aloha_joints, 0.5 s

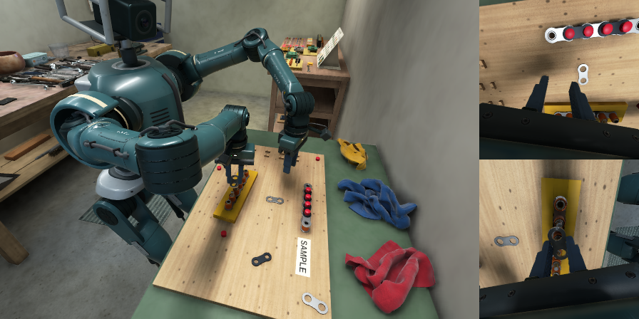R joints 106 27 -105 120 -81 77 -11, 344 -63 954, -1 0 -100, -98 -18 1, 23. L joints 114 9 -121 79 -60 70 39, 503 25 971, 0 -1 -100, -33 -94 1, 35. Torso joints 383. Base. Camera 492 -609 1444, -19 78 -59, 97 24 1
[1.985, 0.154, -2.119, 1.380, -1.044, 1.214, 0.678, 0.32, 1.844, 0.477, -1.835, 2.097, -1.419, 1.338, -0.187, 0.21, 0.383, 0.000, 0.000, 0.000]

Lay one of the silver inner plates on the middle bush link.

[1.974, 0.151, -2.130, 1.377, -1.050, 1.200, 0.709, 0.32, 1.837, 0.382, -1.863, 2.033, -1.425, 1.297, 0.121, 0.00, 0.382, 0.000, 0.000, 0.000]
